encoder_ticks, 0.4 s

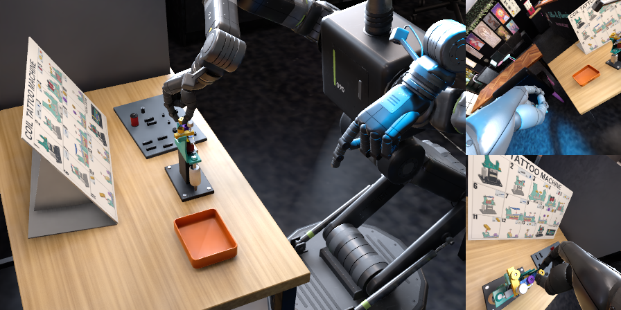R joints 129 3 -106 76 91 -105 120, 542 -25 1017, 0 0 -100, 56 -83 0, 0, tips 16 36 124, 16 59 125, 7 43 68, -10 40 60, -21 40 54. L joints 31 112 19 106 112 -87 22, 362 416 1162, 0 0 -100, -100 0 0, 0, tips 33 -78 95, 28 -110 121, 6 -40 64, -10 -38 59, -22 -38 54. Torso joints 192. Base. Camera 916 1039 1798, -34 -71 -62, -90 43 0
3517,2085,847,2918,3088,848,3418,0,16,36,124,16,59,125,7,43,68,-10,40,60,-21,40,54,2397,3326,2266,3252,3317,1057,2297,0,33,-78,95,28,-110,121,6,-40,64,-10,-38,59,-22,-38,54,192,0,0,2048

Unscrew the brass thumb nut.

3516,2256,892,3128,2976,1099,3034,0,16,48,120,17,48,121,7,43,65,-10,42,56,-21,41,51,2396,3328,2267,3251,3318,1058,2297,0,33,-78,95,28,-110,121,6,-40,64,-10,-37,59,-22,-38,54,191,0,0,2048
